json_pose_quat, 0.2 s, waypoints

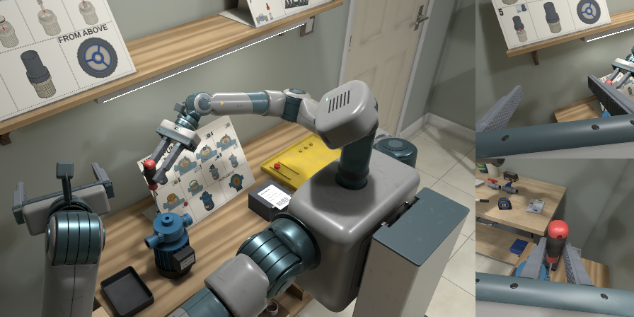R 569 196 1148, -16 86 -49, 98 19 0, 33. L 411 480 1396, 92 -26 -28, -28 -96 -3, 128. Base. Camera -305 662 1939, 58 -54 -61, -68 -73 -1
{"right": {"position": [0.569, 0.196, 1.148], "rotation": [0.390, -0.549, -0.665, -0.323], "gripper": 0.033}, "left": {"position": [0.411, 0.480, 1.396], "rotation": [0.073, 0.791, -0.123, 0.594], "gripper": 0.128}, "base": [0.000, 0.000, 0.000]}

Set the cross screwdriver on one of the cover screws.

{"right": {"position": [0.568, 0.196, 1.143], "rotation": [0.356, -0.612, -0.610, -0.354], "gripper": 0.000}}
